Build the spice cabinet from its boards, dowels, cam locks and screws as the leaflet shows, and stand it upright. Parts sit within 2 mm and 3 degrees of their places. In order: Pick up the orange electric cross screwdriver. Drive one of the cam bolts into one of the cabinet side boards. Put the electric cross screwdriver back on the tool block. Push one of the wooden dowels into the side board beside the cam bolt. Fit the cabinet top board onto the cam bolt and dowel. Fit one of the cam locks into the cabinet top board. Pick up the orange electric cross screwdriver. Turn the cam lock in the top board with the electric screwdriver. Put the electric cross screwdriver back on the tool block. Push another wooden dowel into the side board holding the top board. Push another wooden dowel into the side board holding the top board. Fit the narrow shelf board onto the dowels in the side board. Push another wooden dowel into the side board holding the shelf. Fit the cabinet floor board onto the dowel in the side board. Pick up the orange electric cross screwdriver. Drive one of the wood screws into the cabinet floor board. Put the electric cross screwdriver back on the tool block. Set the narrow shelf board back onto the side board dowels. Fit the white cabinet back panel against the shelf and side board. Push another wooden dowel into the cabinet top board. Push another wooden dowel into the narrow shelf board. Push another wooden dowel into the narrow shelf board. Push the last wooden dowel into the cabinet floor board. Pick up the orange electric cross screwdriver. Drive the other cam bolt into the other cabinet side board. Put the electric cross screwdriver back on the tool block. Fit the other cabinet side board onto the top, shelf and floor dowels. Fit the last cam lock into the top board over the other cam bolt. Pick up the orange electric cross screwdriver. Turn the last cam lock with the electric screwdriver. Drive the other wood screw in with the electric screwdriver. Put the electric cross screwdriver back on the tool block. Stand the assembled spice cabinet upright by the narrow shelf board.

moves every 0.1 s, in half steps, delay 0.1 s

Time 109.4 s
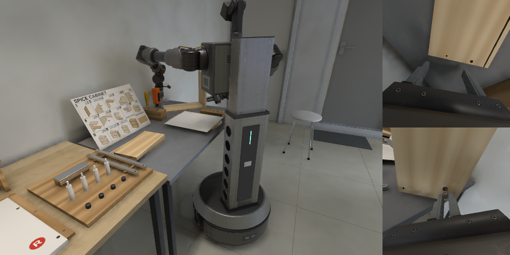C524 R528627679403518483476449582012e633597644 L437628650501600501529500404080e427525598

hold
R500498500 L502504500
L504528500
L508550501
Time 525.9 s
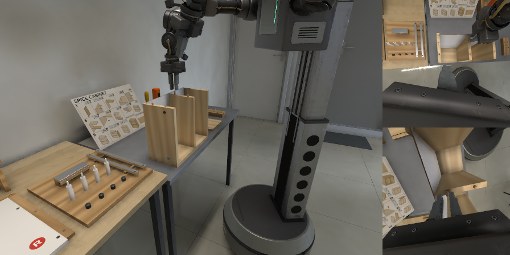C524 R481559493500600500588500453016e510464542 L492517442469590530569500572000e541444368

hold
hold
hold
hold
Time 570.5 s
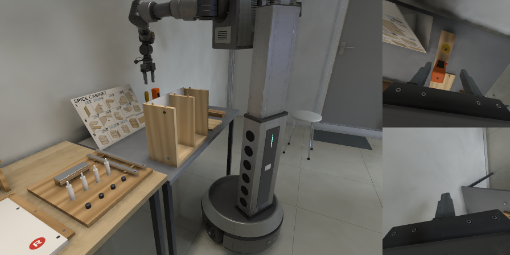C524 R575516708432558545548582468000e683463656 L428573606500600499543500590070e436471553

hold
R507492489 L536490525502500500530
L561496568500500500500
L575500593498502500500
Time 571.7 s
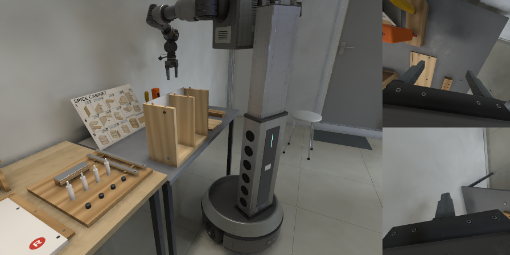C524 R576515707432557546548582468000e682463656 L469570629500600500544500590100e454473577

L550552450
L514576445
L488588445
L476598444500502500500
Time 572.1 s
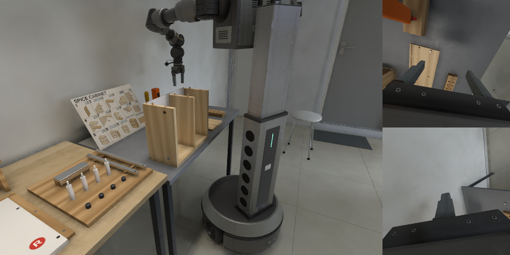C524 R576515707432557546547582468000e682463656 L477582619500600500545500589100e452478575

L474596448
L474594446
L476594446
L476594446502502500500e494556468
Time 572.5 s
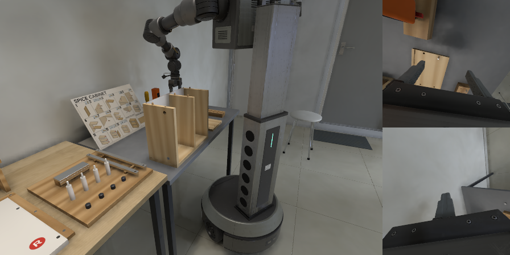C524 R576515707432557546548582468000e682463656 L472602607500600500546500589100e449492568

L476596446
L474594446
L474588450
L486554469
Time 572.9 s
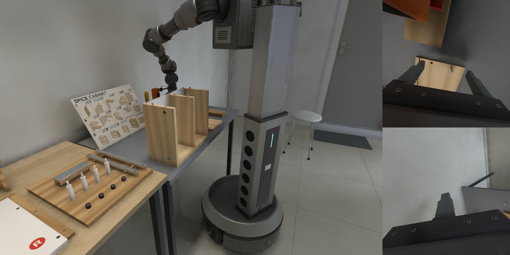C524 R576515707432557546548582468000e682463656 L467622596500600500547500588100e448504561

L495522486
hold
L500500500500500500500
hold
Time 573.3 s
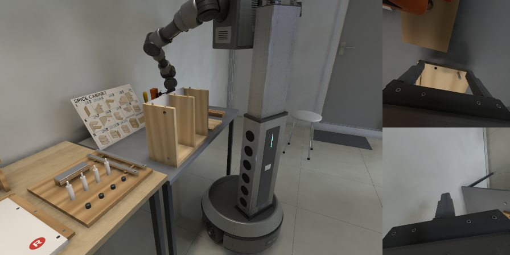C524 R576515707432557546547582468000e682463656 L466626594499600500547500588100e449509558

hold
R497530462475506518540 L496524504502498498500
R494560424451514538540 L496546506
R493578406437516545540 L512546497
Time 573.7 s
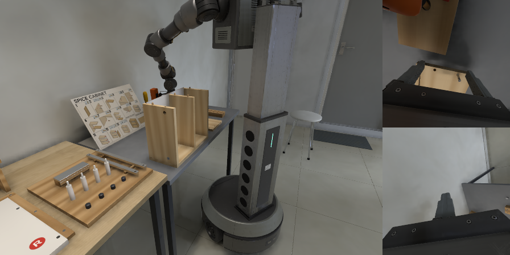C524 R575519702429556541540581458005e683464656 L465630594499600500547500588100e450510559

R493576406435514543533 L529528488
R493576406431512539500 L546514476
R493574404428512536500 L558508468
R493574402428510532500e500540496 L560500467
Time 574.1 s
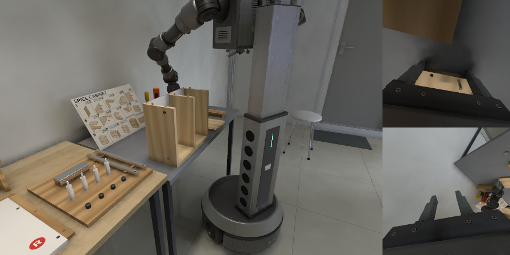C524 R574535683416549524512559420045e688475652 L471635592499600500547500588100e454515559

R495574404426508530500 L560498467
R495576406424506526500 L562500467500500498500
R497576408423504522500 L560500469
R497572408425502518500 L560498471
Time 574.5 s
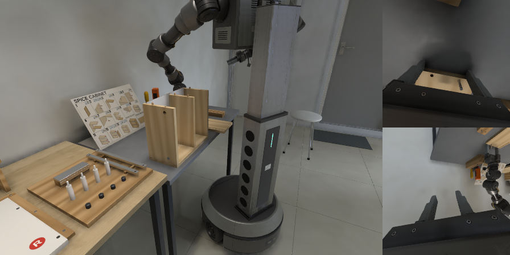C524 R572551663408540506499511401045e687484652 L483635585500600501546500589100e453518557

R495574404423502516500 L560498469
R495574404423500512500 L560500469
R497574406422496508500e462570499 L558500470
R497572408422494504500e460570495 L560502469
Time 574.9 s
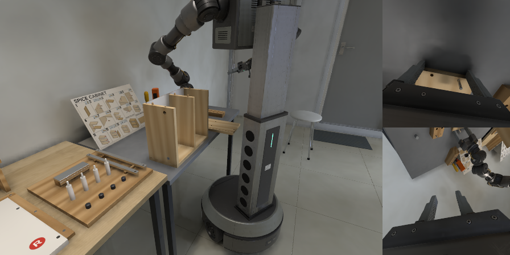C524 R571566644405528487499456410045e682498652 L495634579500600501547500588100e455521556

R497572408422492502500e459578487 L554498472
R497574406422488498500 L531488484
R499572408423486494500 L504474498
R499572408425484490500 L486456507
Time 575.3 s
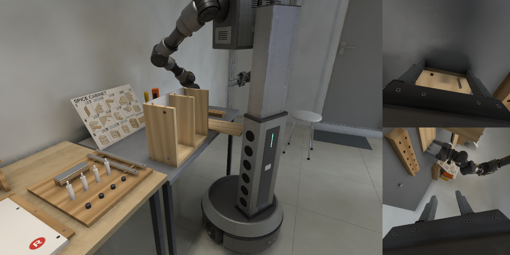C524 R571581625406514468505415448045e674514649 L503633575500600501547500589100e458524556

R497574408427484490500 L483440509502500500500
R497576408439484489500 L465424519510494501500
R497576410457488491500 L448414530518488501500e442432476
R497576412477494494500 L436408535522486500500
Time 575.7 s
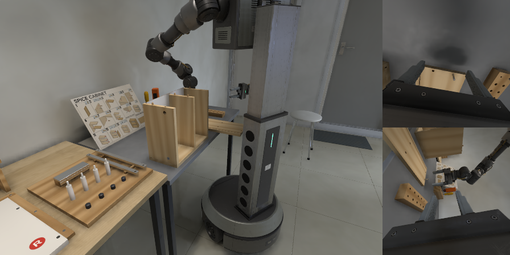C524 R570597606412502453501400493045e665532640 L498620578500600505544495590100e452516555

R495576412 L437406537524486500500
R497576414 L436406535524484500500
R497578414502500500500 L437406537524484500500
R497578414 L435404539524484500500
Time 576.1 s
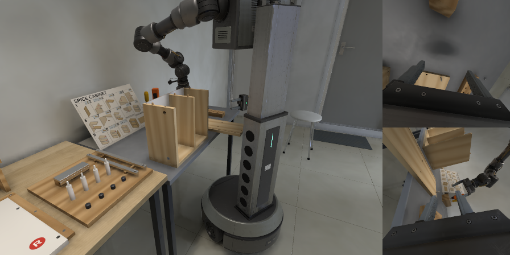C524 R570613588412500452500400500045e658546626 L485600585498598522534480592100e439501546

R495578412 L435404539524486498500e461436439
R495580412 L435404537526486498500e467438434
R496574418 L436406535526486498500
R496546448 L438406535524486496500
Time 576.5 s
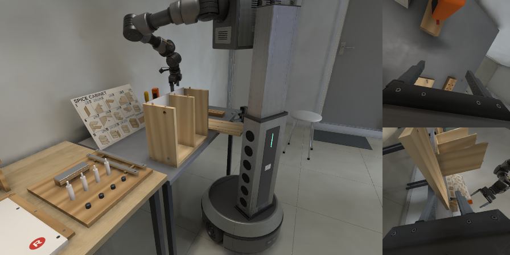C524 R569629570412500452500400500045e649558606 L472580593496592538525464590100e430488533

L437404537524486496500
R500504502 L437402539526486496500
L439404539526488496500
L439404537526488494500e493460440
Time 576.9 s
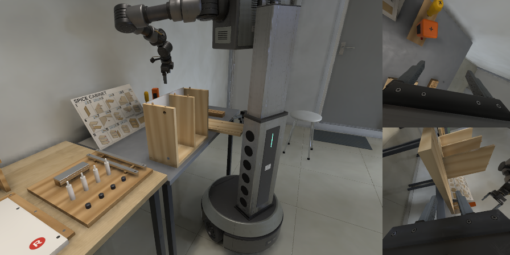C524 R568633565412500452500400499045e644562596 L459560600494584554515448584100e426479519

L438404535526488494500e498464448
L438404535526488494500
L438404535525488492500
L437402537525488492500
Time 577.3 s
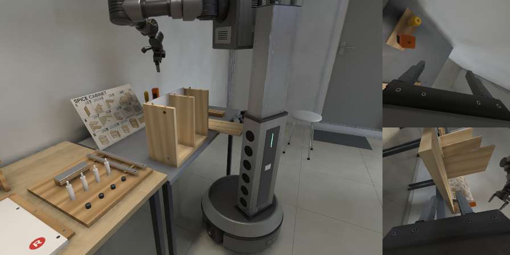C524 R568633565412501452500400499045e644562597 L446540608492573567505433574100e425472508

L438404535525490492500
L438402535525490492500
L440406533523492492500
L463440521516494495500
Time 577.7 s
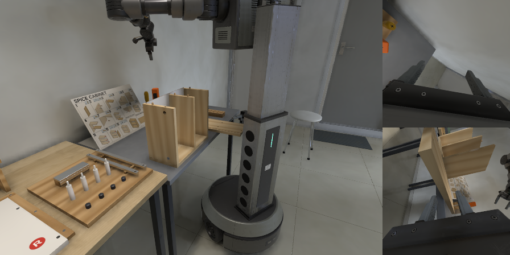C524 R568633565412501452500400499045e644562597 L433520615491561579496421561100e426469500

L486478507
hold
hold
hold
hold
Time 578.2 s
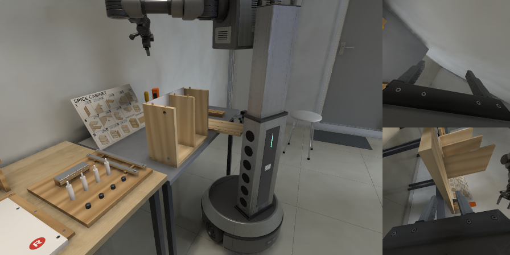C524 R568633565412501452500400499045e644562597 L430515617490557581493418557100e426468499

R500500502 L500502500
L500502502
hold
hold
hold
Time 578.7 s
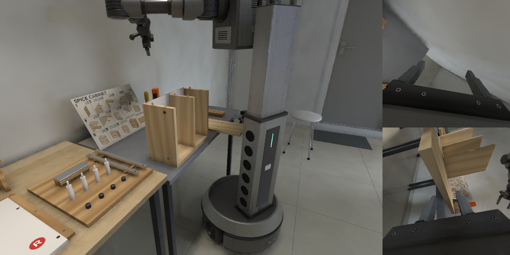C524 R568633565412501452500400499045e644561597 L430515617490557581493418557100e426468499

R485500491500500500485
R472502480e473506484
R462502475500498500500
R464502473
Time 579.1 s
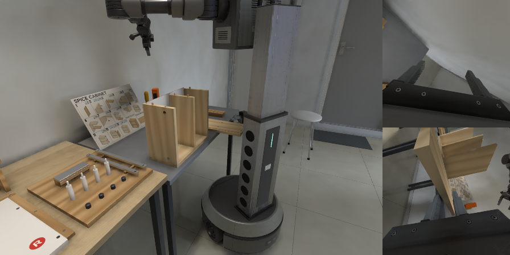C524 R565633563412501452500400499030e642562595 L430515617490557581493418557100e426468499

R462502475
R466502477498500500500
R479502486
hold
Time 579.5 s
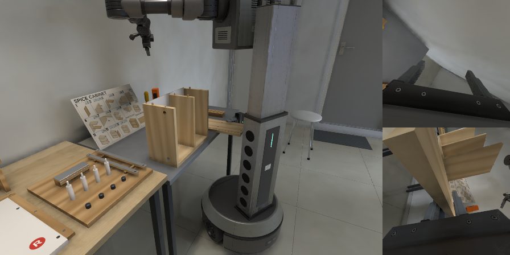C524 R557634558413500451500400500030e635563591 L430515617490557581493418557100e426468499

hold
R502500502500500500470
hold
R500500500
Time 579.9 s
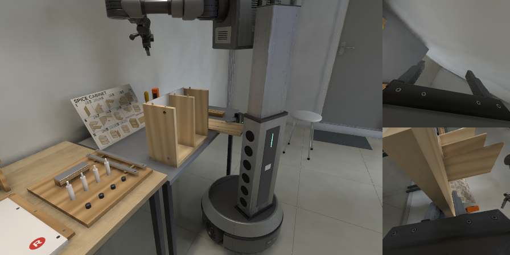C524 R557634558413500451500400500021e634563591 L430515617490557581493418557100e426468499

hold
R498494498
R498474500
R500452500
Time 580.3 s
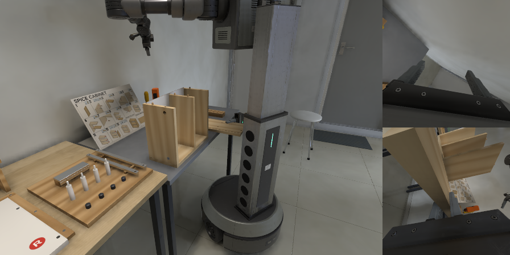C524 R557633558413501451499400500016e634563591 L430515617490557581493418557100e426468499

R502436502
R502434502
R502454502
hold
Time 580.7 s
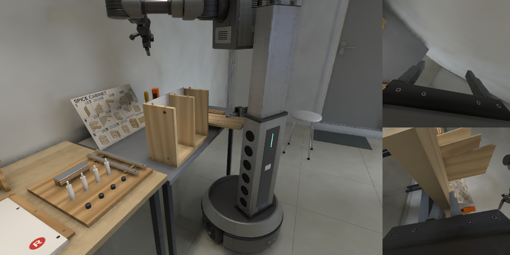C524 R557622558413502451498400499016e643559605 L430515617490557581493418557100e426468499

R500494498
hold
hold
B494500497
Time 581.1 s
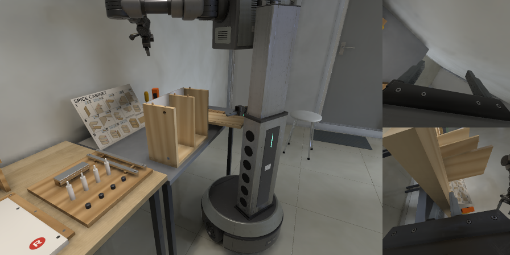C524 R557621558413502451498400500016e644559606 L430515617490557581493418557100e426468499

B484500492
B471500484
B460501477
B450501472
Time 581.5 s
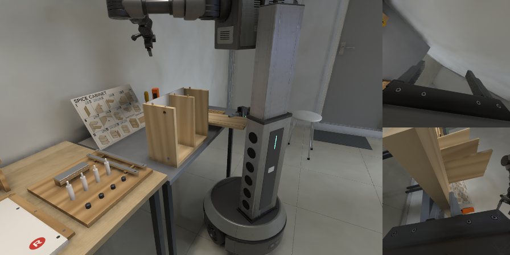C524 R562622552412502453498400500016e649559600 L436516615492558581494418557100e429468496

L508494495 B442502470
R500496500498500506500 L502498500 B437502468
B433502466
B433502468
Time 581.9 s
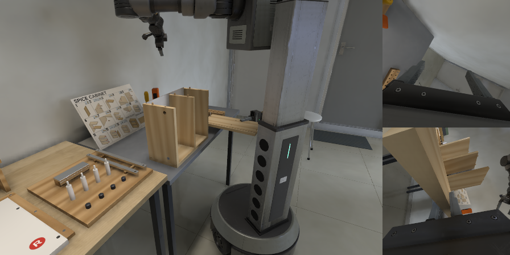C524 R577621532408500461499400500016e666559573 L457515606500557582500418557100e438468490

B435502468
B440502470
B447502473
B456501479
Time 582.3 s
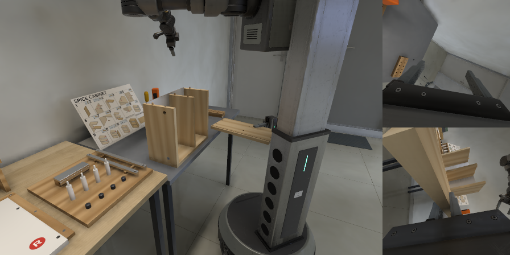C524 R590621509405500470500400500016e683559541 L478515593507557582505418557100e448468480

R498498504 B465501485
L494504502 B477501490
hold
B498501505
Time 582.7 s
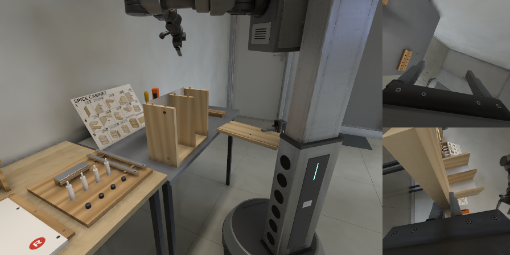C524 R596621497403500475500400500016e691559523 L487515586511557581508418556100e453468474

L499504508 B500501516
B499501528
B498501539
L499496488 B498500549
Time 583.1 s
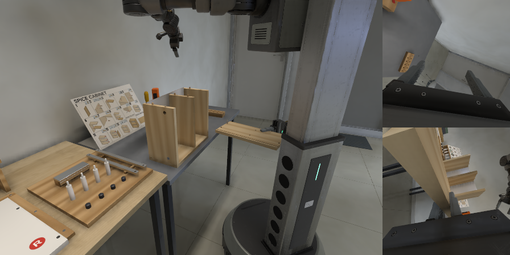C524 R594622497405500469499400500016e689559525 L480516580506558581505418557100e453468467

B497500558
R498496500 L498500498 B497500567
B496500573
R500496500500498504500 B496500577
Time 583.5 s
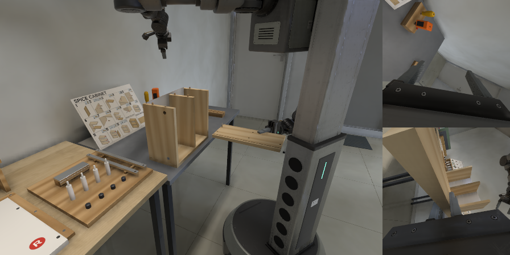C524 R588621491412500453499400500016e678559535 L462515552492557581494418557100e455468439

B496500579
B496500581
L502498498 B496500580
B496500579
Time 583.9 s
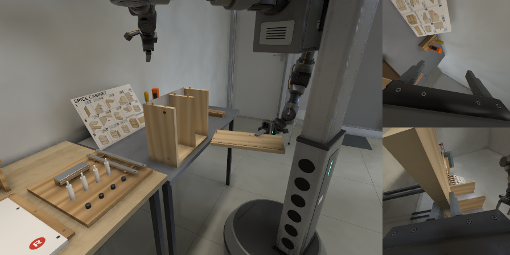C524 R583621482426501433500400499016e660559547 L445515513473557578481418554100e465468401

R500496500 B496500574
B496500569
L502500502 B497500561
B497500553
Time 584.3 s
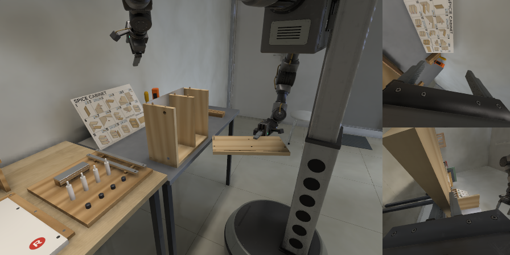C524 R580621474441501419500400499016e641559553 L439515474458557570470418549100e482468369

L500500504 B498500542
R500496502496502502500 B498501532
R500496502 L500498504 B499501519
hold
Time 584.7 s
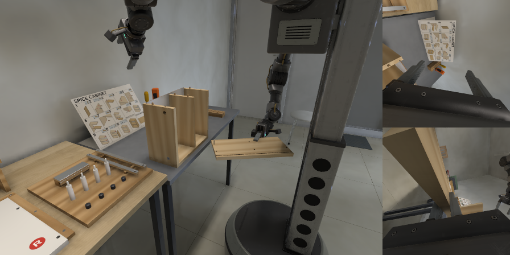C524 R579621469451500413500400500016e629559555 L439515453450557565465418545100e496468351

L500500506e498492504
R500498502
L500500502
hold
